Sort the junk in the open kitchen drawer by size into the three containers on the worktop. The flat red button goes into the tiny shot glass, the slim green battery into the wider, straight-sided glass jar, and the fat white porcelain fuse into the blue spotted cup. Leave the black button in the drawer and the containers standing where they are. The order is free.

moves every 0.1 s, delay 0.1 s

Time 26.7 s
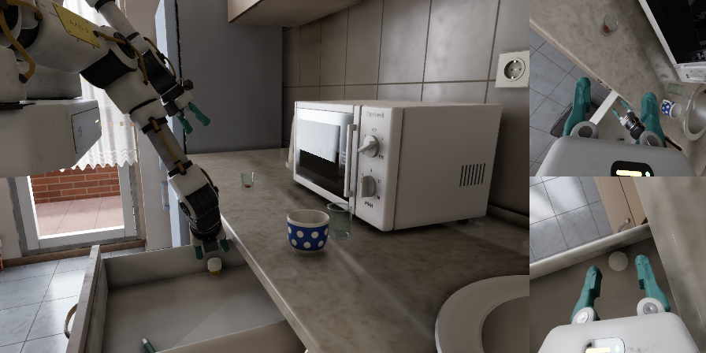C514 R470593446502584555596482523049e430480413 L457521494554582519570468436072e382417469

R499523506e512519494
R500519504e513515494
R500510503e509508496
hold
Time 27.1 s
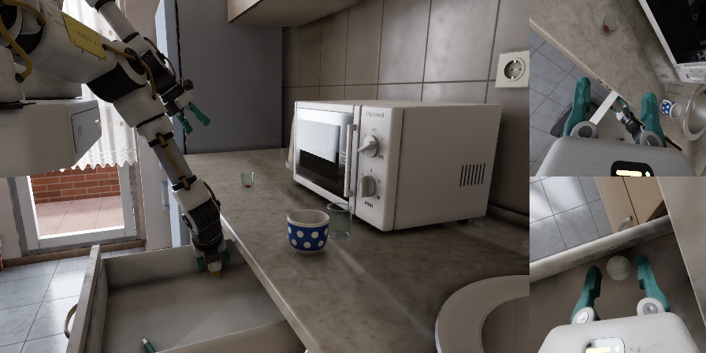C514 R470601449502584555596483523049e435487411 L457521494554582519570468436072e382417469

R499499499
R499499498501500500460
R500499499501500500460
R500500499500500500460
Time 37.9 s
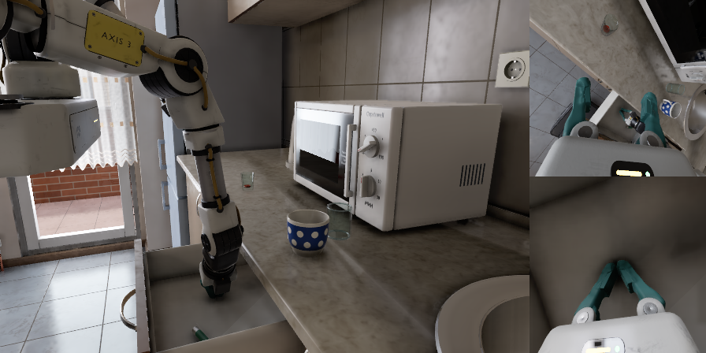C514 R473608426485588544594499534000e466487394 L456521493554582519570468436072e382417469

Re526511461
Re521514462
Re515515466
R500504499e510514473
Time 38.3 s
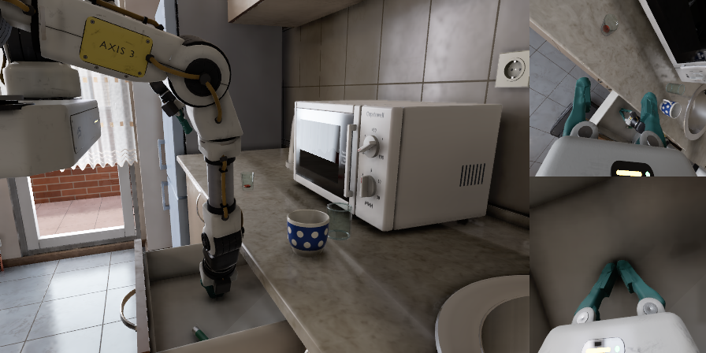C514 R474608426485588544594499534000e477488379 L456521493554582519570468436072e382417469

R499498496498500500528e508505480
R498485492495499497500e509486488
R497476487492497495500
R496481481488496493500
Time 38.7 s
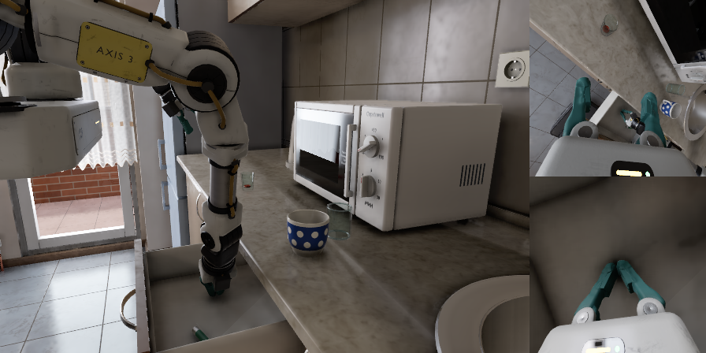C514 R474605424486591540594499535000e481489371 L457521494554582519570468436072e382417469

R495491478485495492500
R495497477484494491500
R496498477484494491500
R496498475484494492500
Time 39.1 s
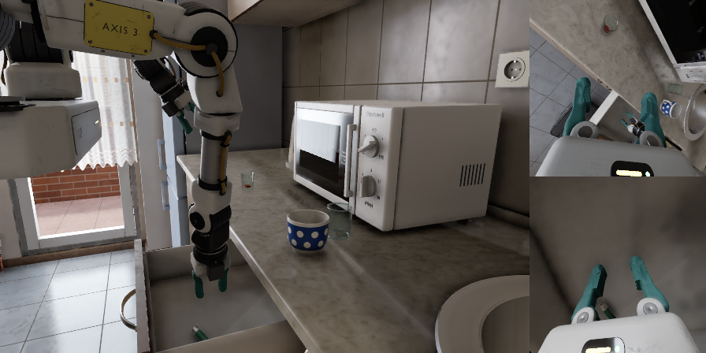C514 R472602416494598521590496543034e479478378 L456521494554582519570468436072e382417469

R497497475484494492500
R497497475484494491500e461489543
R498497476485494490500e462495535
R497498475484494490500e474500523
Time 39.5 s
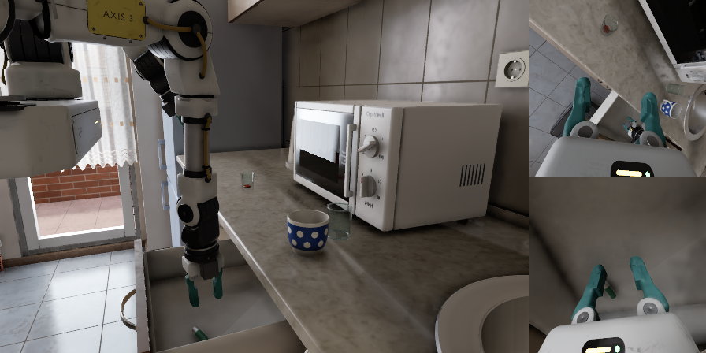C514 R471601408505600500586496551034e468472394 L456521494554582519570468436072e382417469

R497498475484494491500e485502512
R497497474483494491500e491504507
R497497475484494491500e491505507
R497497476484494491500
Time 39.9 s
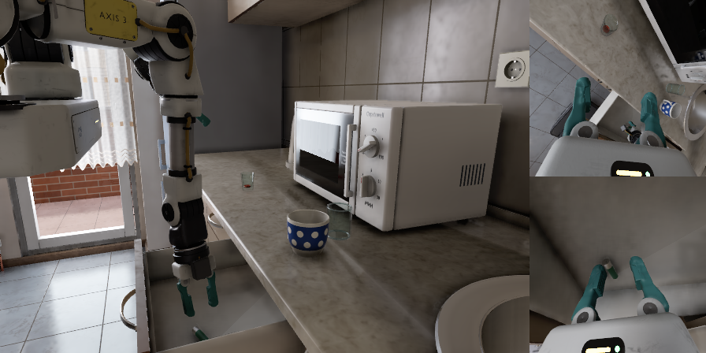C514 R470600398518596480581497559034e460472401 L457521494554582519570468436072e382417469

R497497480487496492500
R498498489
hold
hold
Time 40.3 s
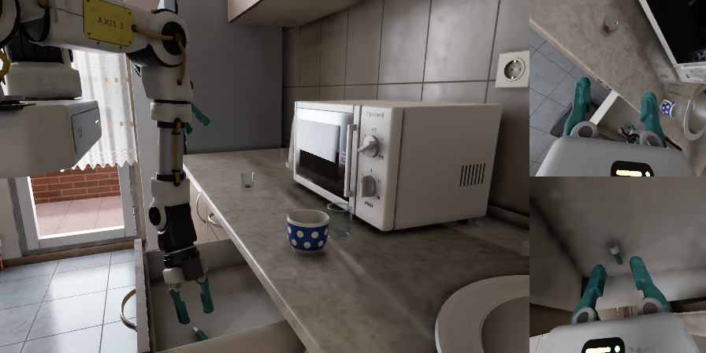C514 R470599392527591468578499563034e456474404 L456521494554582519570468436072e382417469

hold
R500499499500499500500
R500501499
R501511496
R502521493
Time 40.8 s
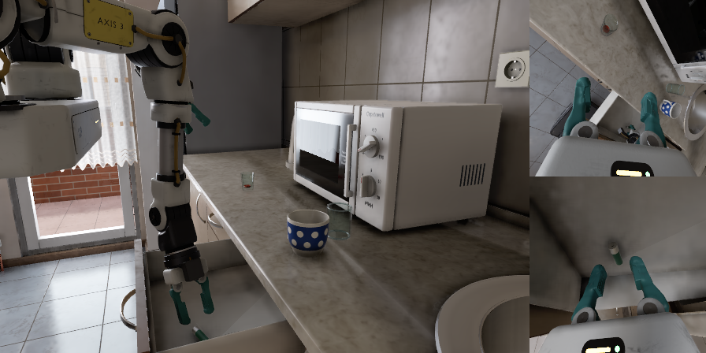C514 R470600392527591468577500563034e456474404 L456521494554582519570468436072e382417469

R502522493
R501515496500500500500
R500508499
hold
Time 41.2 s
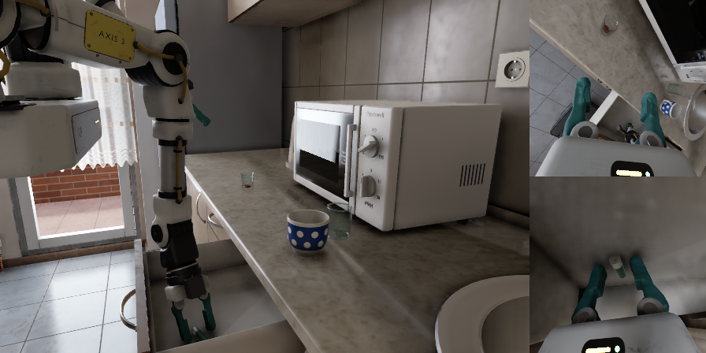C514 R471608390527590467577500563034e456483403 L457521494554582519570468436072e382417469

hold
R500500499500500500490
R500500499500500500490
R500500499500500500490
hold
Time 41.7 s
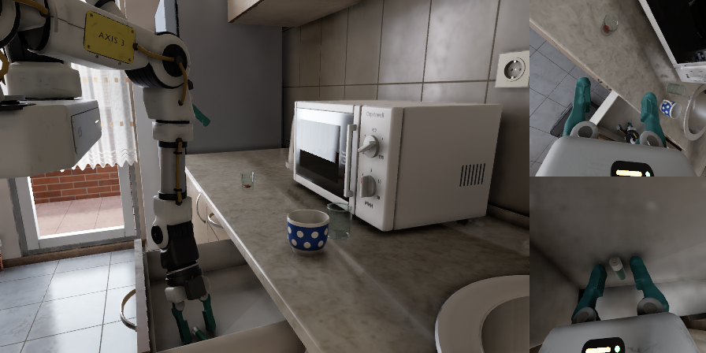C514 R471608390527590467577500563034e457483403 L456521494554582519570468436072e382417469

hold
R499499499501500500490
R499499499501500500490
R499499499500500500495
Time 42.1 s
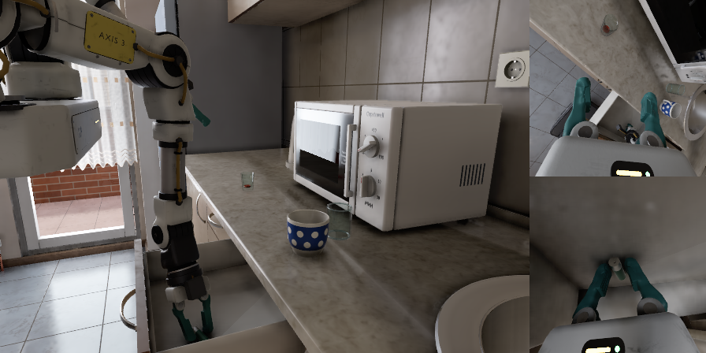C514 R471608390527591467577500563014e456483403 L457521494554582519570468436072e382417469

hold
R500500499
hold
R500500499500500500497
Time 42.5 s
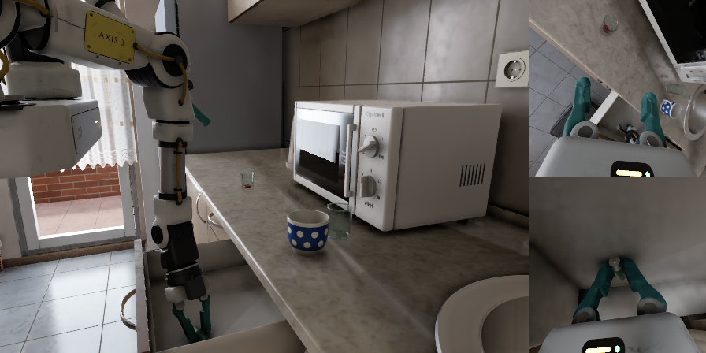C514 R471608390527591467577500563012e456483403 L456521494554582519570468436072e382417469

R499500499500500500497
R499500499500500500497
R499500499500500500505
hold
hold
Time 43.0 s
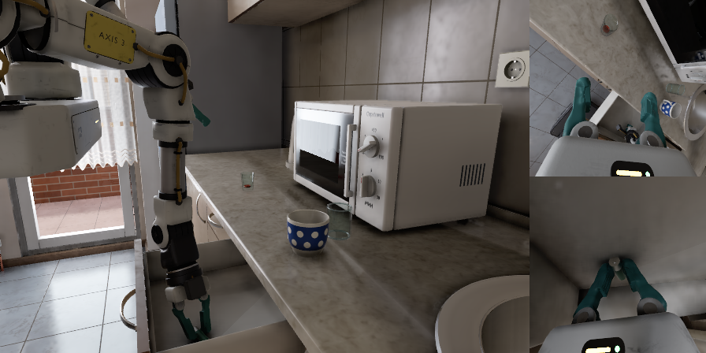C514 R470608390527591467577500563012e457483402 L456521494554582519570468436072e382417469

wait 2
R501478503503502500500
R503458508506503501500
R508452511511504503500
R512460510515505505500
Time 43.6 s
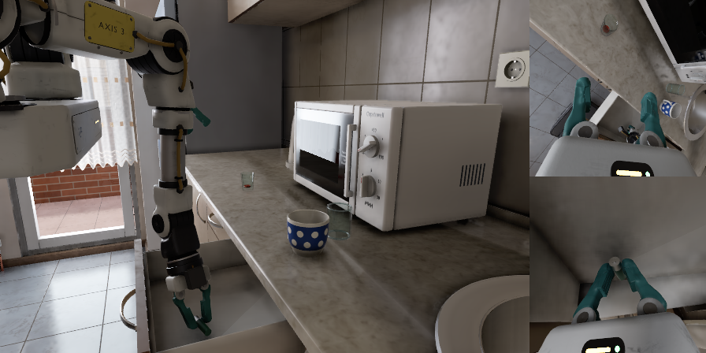C514 R471600392526592470579498562012e457474403 L457521494554582519570468436072e382417469

R515466508517505507500e514459483
R515468507517505508500e528464469
R516468507517506508500e536466456
R517467508517507508500e534468450
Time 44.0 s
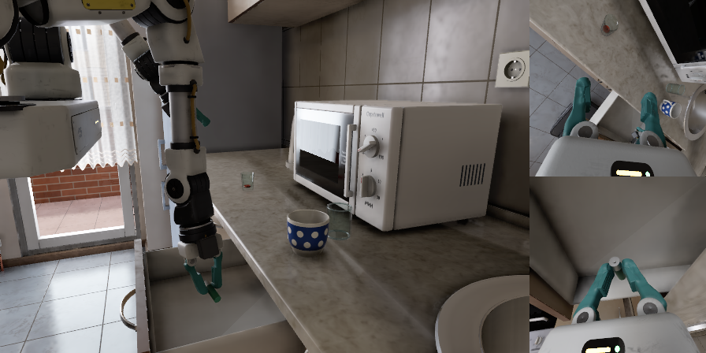C514 R477584397515599492584492554012e466453392 L457521494554582518570468436072e382417469

R518466509517507508500e526471450
R519464509517507507500e517472454
R520462510517508507500
R521460510517509507500
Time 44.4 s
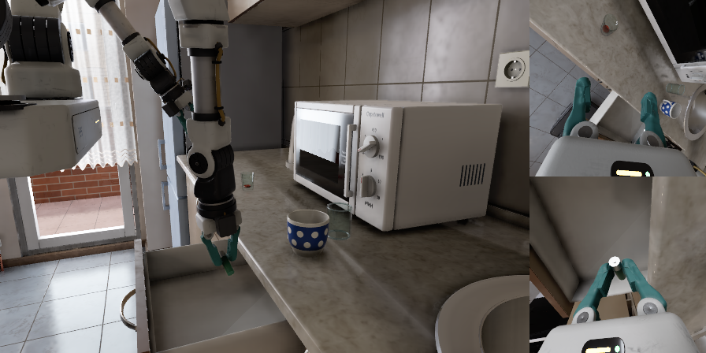C514 R484572400507599511589489545012e473445378 L457521493554582519570468436072e382417469

R523459511516510507500
R526458512515511506500
R529459513515513505500
R532461515514514504500
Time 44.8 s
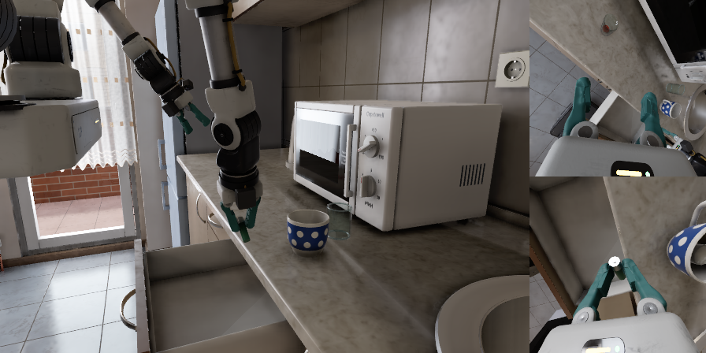C514 R492557404501595531595489530012e471434368 L457521493554582519570468436072e382417469

R536466516513515503500
R541471517512516502500
R545480518511517500500
R548489519510517498500
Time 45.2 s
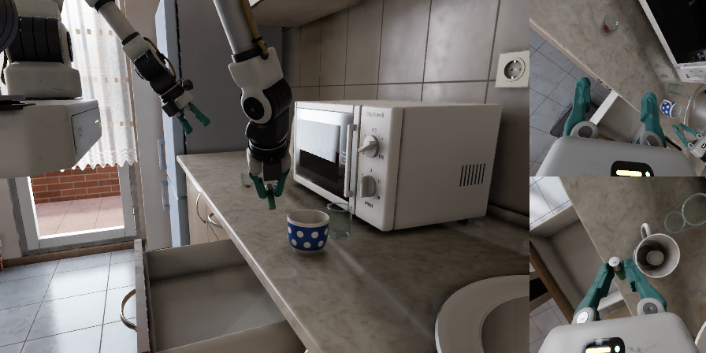C514 R507543411505588547599490508012e469430364 L456521493554582519570468436072e382417469

R551499519509516496500
R553507519508516495500
R554513519507516494500
R550513518506515493500
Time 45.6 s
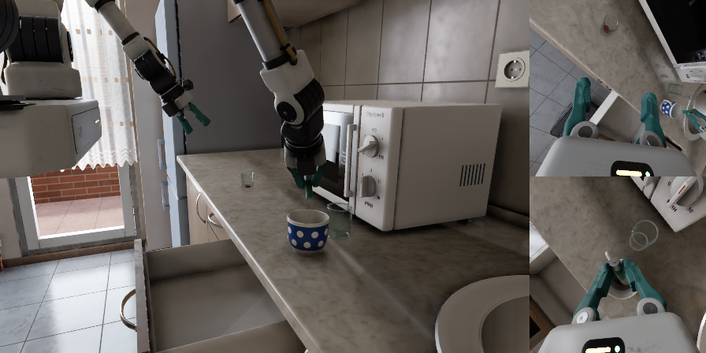C514 R530543420520581555598487482012e477442366 L457521493554582519570468436072e382417469

R532508511504510495500
R513502503502505497500
hold
hold
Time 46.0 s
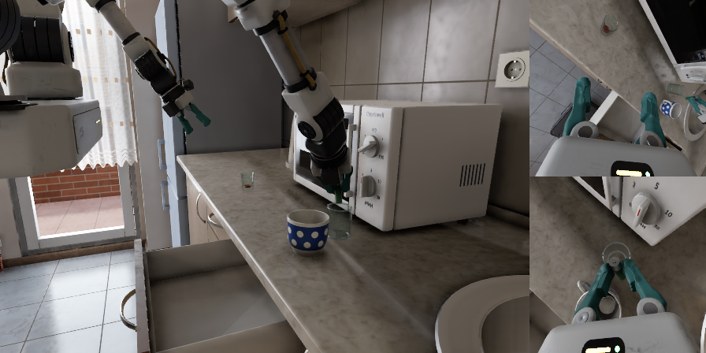C514 R541546424531577556594483470012e479448366 L457521494554582519570468436072e382417469

hold
R504507512
R508515523
R506523520
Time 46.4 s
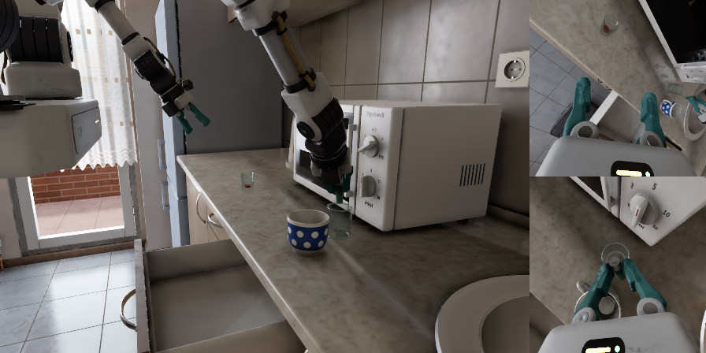C514 R542547426531577556594484470012e480452370 L456521493554582519570468436072e382417469

R502523508
R500516500
hold
hold
